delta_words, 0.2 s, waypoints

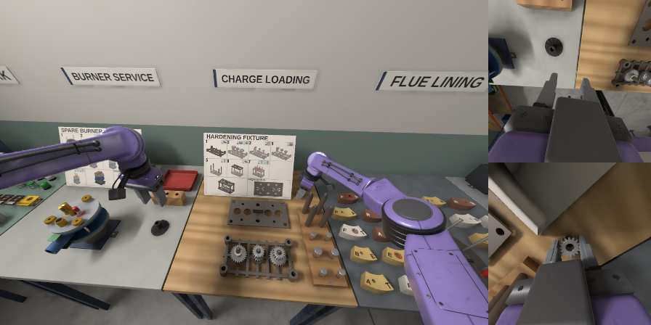R 278 616 523, -12 99 7, 55 0 84, 37. L -283 416 325, 0 100 0, 98 0 -19, 47. Base. Camera 1482, 0 63 78, 100 0 0

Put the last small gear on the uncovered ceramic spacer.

R left 25 up 55 near 23 tipaway 0 close 10 L right 0 tipaway 0 B500500501
